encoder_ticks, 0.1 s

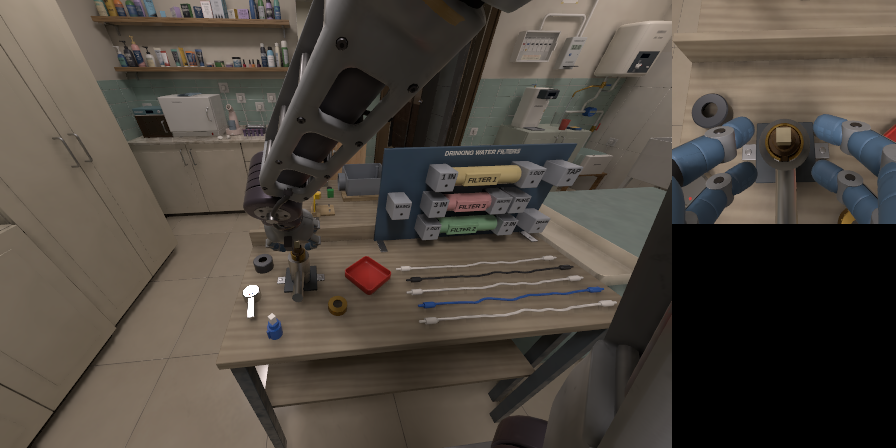R joints -38 7 128 124 -26 -5, 756 237 160, 59 0 -81, 0 -100 0, 40, tips 18 -28 147, 18 28 147, -18 28 147, -18 -28 147. Torso joints 343. Camera 322 181 493, 82 -8 -56, -10 -100 0
1618,2125,3505,3461,1757,1991,40,18,-28,147,18,28,147,-18,28,147,-18,-28,147,343

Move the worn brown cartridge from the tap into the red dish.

1619,2143,3515,3410,1772,2047,32,18,-23,147,18,23,147,-18,23,147,-18,-23,147,343
